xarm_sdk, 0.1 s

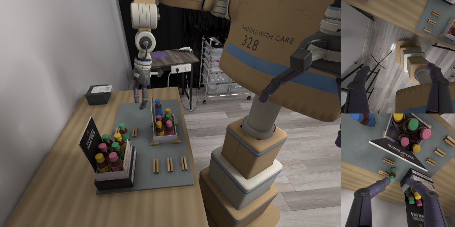R 430 -255 203, 26 1 -97, -3 100 1, 34, tips 0 -26 146, 0 25 147. L 242 192 376, 0 0 -100, 0 -100 0, 126, tips 0 75 146, 0 -74 147. Base. Camera 564 300 591, -34 -70 -63, -88 47 -4
right.set_servo_cartesian([430.5, -255.2, 202.6, 179.6, 15.0, -178.6])
right.set_gripper_position(229)
right.move_thumb(0.0, -25.5, 145.8)
right.move_index(0.0, 25.0, 146.9)
left.set_servo_cartesian([242.3, 191.7, 375.6, -180.0, 0.1, 0.1])
left.set_gripper_position(850)
left.move_thumb(0.0, 74.6, 146.0)
left.move_index(0.0, -74.0, 146.6)
base.move(0.0, 0.0, 0.0)

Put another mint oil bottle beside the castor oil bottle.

right.set_servo_cartesian([473.2, -268.6, 170.3, 180.0, 15.3, -178.4])
right.set_gripper_position(228)
right.move_index(0.0, 25.8, 146.9)
left.set_servo_cartesian([242.2, 191.8, 375.7, -180.0, 0.1, 0.1])
